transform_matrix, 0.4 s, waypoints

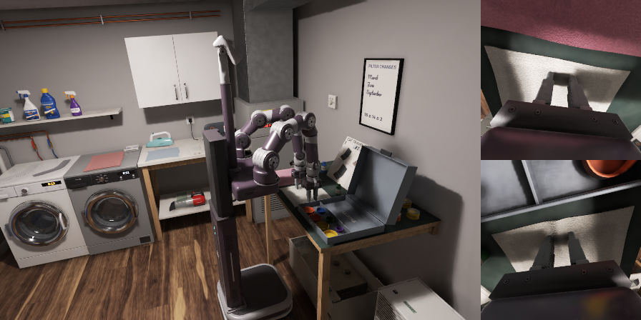R 382 -83 876, -1 0 -100, -100 9 1, 29. L 395 87 876, 1 0 -100, 100 -9 1, 29. Base. Camera -395 -1356 1724, 25 90 -37, 95 -30 -8
right matrix: -0.089 -0.996 -0.006 0.382 -0.996 0.089 0.001 -0.083 -0.001 0.006 -1.000 0.876; gripper: 0.029
left matrix: 0.087 0.996 0.005 0.395 0.996 -0.087 0.003 0.087 0.003 0.005 -1.000 0.876; gripper: 0.029
base: 0.000 0.000 0.000

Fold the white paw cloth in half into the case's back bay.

right matrix: -0.090 -0.996 -0.007 0.382 -0.996 0.090 0.001 -0.083 -0.001 0.007 -1.000 0.874; gripper: 0.018
left matrix: 0.086 0.996 0.003 0.395 0.996 -0.086 0.003 0.088 0.003 0.003 -1.000 0.874; gripper: 0.018
